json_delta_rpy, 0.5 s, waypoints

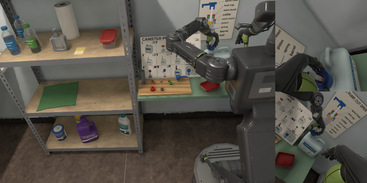R 281 2 1078, 0 0 -100, 100 0 0, 96, tips 15 -12 123, 21 106 124, 4 106 125, -13 107 122, -28 104 102. L 571 66 929, 0 0 -100, -41 91 0, 39, tips 15 -21 124, 24 -75 125, 7 -75 125, -10 -43 56, -22 -41 51. Base. Camera -793 560 1742, 76 3 -65, -4 -100 -9

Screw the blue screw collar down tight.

{"right": {"position": {"x": 0.5, "y": -0.7, "z": -0.1}, "thumb": {"thumb_x": -0.1, "thumb_y": 0.0, "thumb_z": 0.0}}, "left": {"position": {"x": -1.3, "y": -0.3, "z": -1.7}, "rotation": {"roll": -0.2, "pitch": 0.1, "yaw": -38.3}, "grip": 0.25, "thumb": {"thumb_x": 0.9, "thumb_y": -18.3, "thumb_z": -4.1}, "index": {"index_x": -1.7, "index_y": 10.2, "index_z": -1.9}, "middle": {"middle_x": 0.1, "middle_y": 9.3, "middle_z": -2.7}, "ring": {"ring_x": -0.2, "ring_y": 0.6, "ring_z": 0.5}, "little": {"little_x": 0.3, "little_y": 0.0, "little_z": 0.0}}}
